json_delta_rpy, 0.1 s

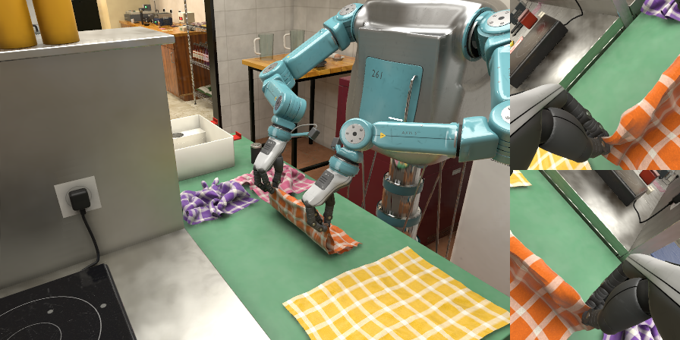R 494 -36 91, -16 -2 -99, 98 9 -16, 0, tips 12 37 124, 17 51 125, 4 50 125. L 493 172 91, -16 2 -99, -98 9 17, 0, tips 14 -37 125, 21 -49 125, 4 -49 124. Base. Camera 1001 750 601, -45 -78 -44, -86 51 -3

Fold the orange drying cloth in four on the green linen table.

{"right": {"position": {"x": 8.4, "y": 0.0, "z": -7.2}}, "left": {"position": {"x": 8.1, "y": -0.1, "z": -7.4}}}
